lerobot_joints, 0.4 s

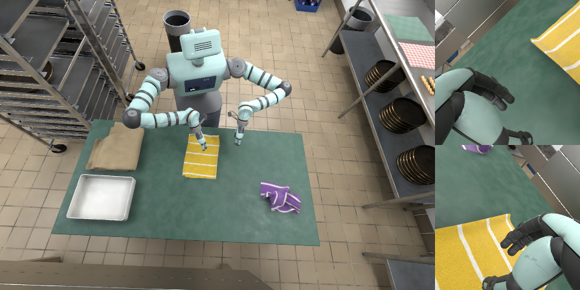R joints 102 57 -90 133 75 -87 131, 445 -62 102, 0 10 -99, 99 10 1, 40, tips 13 13 104, 18 66 105, 3 66 106. L joints 72 70 -59 133 77 -82 94, 463 137 102, -3 -10 -99, -96 27 0, 41, tips 13 -13 104, 18 -65 105, 3 -66 105. Torso joints 183. Base. Camera 930 -180 1147, -40 17 -90, 27 96 7
{"right_j1.pos": 102.0, "right_j2.pos": 56.6, "right_j3.pos": -89.6, "right_j4.pos": 133.1, "right_j5.pos": 74.8, "right_j6.pos": -87.1, "right_j7.pos": 130.6, "right_grip.pos": 50, "right_thumb_x.pos": 12.7, "right_thumb_y.pos": 12.7, "right_thumb_z.pos": 104.5, "right_index_x.pos": 17.9, "right_index_y.pos": 65.7, "right_index_z.pos": 105.2, "right_middle_x.pos": 3.3, "right_middle_y.pos": 65.9, "right_middle_z.pos": 105.5, "left_j1.pos": 71.6, "left_j2.pos": 70.1, "left_j3.pos": -58.9, "left_j4.pos": 133.0, "left_j5.pos": 76.6, "left_j6.pos": -82.3, "left_j7.pos": 93.8, "left_grip.pos": 50, "left_thumb_x.pos": 12.7, "left_thumb_y.pos": -12.5, "left_thumb_z.pos": 104.5, "left_index_x.pos": 17.8, "left_index_y.pos": -65.4, "left_index_z.pos": 105.2, "left_middle_x.pos": 3.0, "left_middle_y.pos": -65.9, "left_middle_z.pos": 105.0, "t1.pos": 183.2, "forward.pos": 0.0, "left.pos": 0.0, "turn_left.pos": 0.0}

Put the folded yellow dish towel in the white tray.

{"right_j1.pos": 102.2, "right_j2.pos": 56.6, "right_j3.pos": -89.6, "right_j4.pos": 133.3, "right_j5.pos": 75.0, "right_j6.pos": -87.3, "right_j7.pos": 130.8, "right_grip.pos": 50, "right_thumb_x.pos": 12.6, "right_thumb_y.pos": 12.7, "right_thumb_z.pos": 104.4, "right_index_x.pos": 18.4, "right_index_y.pos": 66.2, "right_index_z.pos": 105.7, "right_middle_x.pos": 3.2, "right_middle_y.pos": 65.5, "right_middle_z.pos": 105.7, "left_j1.pos": 71.6, "left_j2.pos": 70.3, "left_j3.pos": -58.9, "left_j4.pos": 133.5, "left_j5.pos": 76.5, "left_j6.pos": -82.4, "left_j7.pos": 94.0, "left_grip.pos": 50, "left_thumb_x.pos": 12.7, "left_thumb_y.pos": -12.0, "left_thumb_z.pos": 104.4, "left_index_x.pos": 17.9, "left_index_y.pos": -65.5, "left_index_z.pos": 105.2, "left_middle_x.pos": 3.0, "left_middle_y.pos": -66.1, "left_middle_z.pos": 105.0, "t1.pos": 183.2, "forward.pos": -5.6, "left.pos": 3.9, "turn_left.pos": -2.2}
